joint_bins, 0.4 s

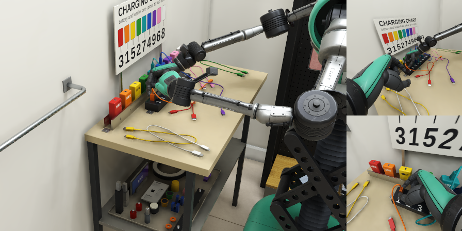R joints 61 1 -76 49 44 -26 65, 618 155 56, 1 61 -79, 100 5 5, 7, tips 18 32 124, 16 64 126, 6 45 62, -10 43 56, -22 42 50. L joints 0 58 2 95 121 -56 -44, 464 301 162, 7 -62 -78, -79 45 -42, 14, tips 15 -26 125, 15 -68 125, 6 -44 74, -10 -40 66, -22 -39 60. Torso joints 309. Base. Camera 33 1378 744, 33 -80 -50, -92 -40 4

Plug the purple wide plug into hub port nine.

132 154 137 175 122 102 139 36 127 125 128 127 129 128 128 126 135 128 126 133 128 126 133 128 128 128 128 128 128 128 37 128 128 128 128 128 128 128 128 128 128 128 128 128 128 128 128 128 128 128
